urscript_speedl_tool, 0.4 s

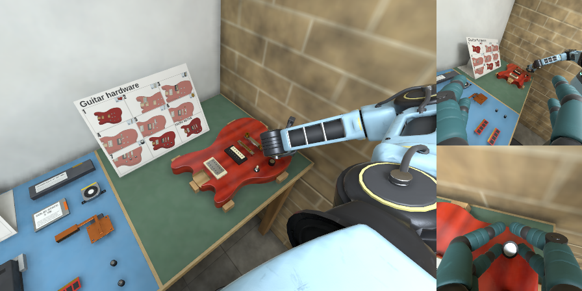R 249 564 503, 43 67 60, 81 1 -59, 4, tips 18 -12 128, 19 8 127, -19 18 131, -19 -16 131. L -471 301 -61, 51 14 85, 82 -37 -44, 112, tips 19 66 131, 19 -66 131, -19 -66 131, -19 66 131. Base. Head -38 49. Camera 661, 0 75 66, 100 0 0

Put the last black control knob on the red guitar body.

speedl(in_tool([-0.017, 0.001, 0.019, 0.01, -0.02, 0.01]), a=5) # right
rq_move(247) # right
set_thumb([0.000, 0.000, 0.000]) # right
set_index([0.000, 0.000, 0.000]) # right
set_middle([0.000, 0.000, 0.000]) # right
set_ring([0.000, 0.000, 0.000]) # right
speedl(in_tool([0.000, 0.000, 0.000, 0.00, 0.00, 0.00]), a=5) # left
rq_move(0) # left
set_thumb([0.000, 0.000, 0.000]) # left
set_index([0.000, 0.000, 0.000]) # left
set_middle([0.000, 0.000, 0.000]) # left
set_ring([0.000, 0.000, 0.000]) # left
set_base([0.000, 0.000, 0.000])
set_head([0.00, 0.00])
